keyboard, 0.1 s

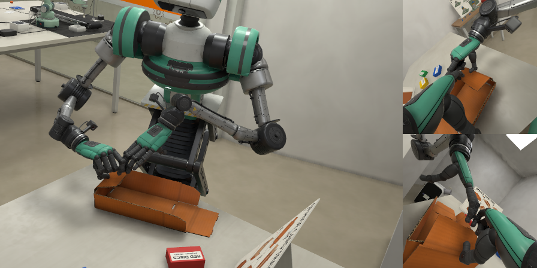R -162 685 1135, 49 82 -29, 72 -57 -39, 23, tips 18 20 107, 17 73 108, 7 43 74, -10 40 66, -21 40 60. L -86 666 1215, -4 100 8, 68 -3 73, 96, tips 15 36 107, 21 -130 107, 4 -130 108, -13 -131 105, -30 -124 84. Base. Camera 772, 6 41 91, 99 -14 0

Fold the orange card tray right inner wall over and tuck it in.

R> z7 L> d1 f15 e1 l1
